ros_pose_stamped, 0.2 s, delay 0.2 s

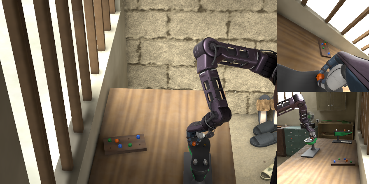R 481 -149 167, 1 0 -100, 44 -90 0, 2, tips 7 28 103, 14 49 106, 6 38 53, -8 35 47, -18 34 43. Base. Camera 1427 904 1451, -44 -68 -59, -83 56 -3
pose: {position: {x: 0.4806, y: -0.1487, z: 0.1666}, orientation: {x: 0.975, y: 0.224, z: 0.005, w: 0.001}}
gripper: {position: 0.0025}
thumb: {thumb_x: 0.0066, thumb_y: 0.0283, thumb_z: 0.1034}
index: {index_x: 0.0144, index_y: 0.0490, index_z: 0.1055}
middle: {middle_x: 0.0056, middle_y: 0.0377, middle_z: 0.0530}
ring: {ring_x: -0.0083, ring_y: 0.0349, ring_z: 0.0474}
little: {little_x: -0.0181, little_y: 0.0345, little_z: 0.0431}
base: {forward: 0.0000, left: 0.0000, turn_left: 0.000}

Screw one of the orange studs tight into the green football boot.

pose: {position: {x: 0.4785, y: -0.1493, z: 0.1669}, orientation: {x: 1.000, y: 0.013, z: 0.002, w: -0.001}}
gripper: {position: 0.0000}
thumb: {thumb_x: 0.0214, thumb_y: 0.0569, thumb_z: 0.0903}
index: {index_x: 0.0187, index_y: 0.0220, index_z: 0.0913}
middle: {middle_x: 0.0056, middle_y: 0.0378, middle_z: 0.0529}
ring: {ring_x: -0.0084, ring_y: 0.0349, ring_z: 0.0472}
little: {little_x: -0.0180, little_y: 0.0352, little_z: 0.0423}
base: {forward: 0.0000, left: 0.0001, turn_left: 0.000}
